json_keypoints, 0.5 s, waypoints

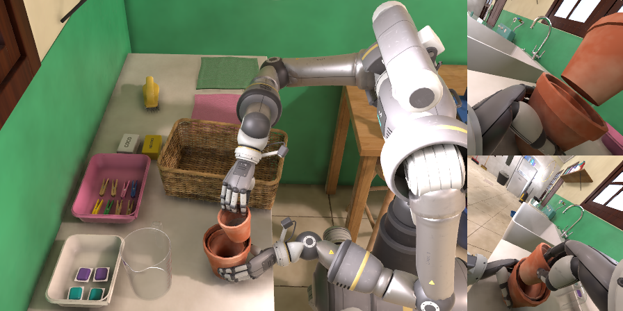R 511 133 183, 3 22 -98, 35 91 22, 0, tips 17 39 100, 23 52 106, 3 50 104, -10 54 103, -23 70 92. L 539 176 51, 90 -38 -21, -39 -92 0, 81, tips 10 14 102, 18 -93 101, 4 -88 105, -10 -86 102, -23 -84 88. Camera 506 969 1077, 2 -76 -65, -100 -4 0
{"right": {"points": [507.2, 107.0, 300.3, 507.7, 124.2, 181.2, 514.7, 142.4, 185.5], "thumb": [17.3, 38.7, 100.3], "index": [22.6, 52.1, 106.0], "middle": [3.2, 49.8, 104.3], "ring": [-9.8, 54.1, 103.3], "little": [-22.7, 70.3, 92.1]}, "left": {"points": [431.0, 221.8, 75.8, 519.3, 129.6, 50.9, 558.8, 222.2, 51.4], "thumb": [9.6, 14.2, 101.5], "index": [18.2, -92.7, 101.2], "middle": [3.8, -87.8, 105.4], "ring": [-10.5, -85.6, 102.2], "little": [-22.8, -83.6, 88.1]}}

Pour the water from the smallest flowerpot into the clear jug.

{"right": {"points": [504.9, 110.9, 314.9, 509.8, 124.2, 195.3, 516.7, 142.5, 199.3], "thumb": [14.9, 60.8, 87.1], "index": [16.8, 31.5, 96.3], "middle": [3.5, 42.2, 100.6], "ring": [-9.8, 46.1, 100.2], "little": [-23.3, 69.0, 92.3]}, "left": {"points": [430.3, 221.4, 77.6, 519.4, 131.3, 51.8, 557.1, 220.0, 52.4], "thumb": [7.6, -14.8, 104.5], "index": [18.3, -72.4, 106.0], "middle": [2.9, -72.8, 105.4], "ring": [-10.5, -79.9, 103.6], "little": [-23.2, -84.6, 87.1]}}
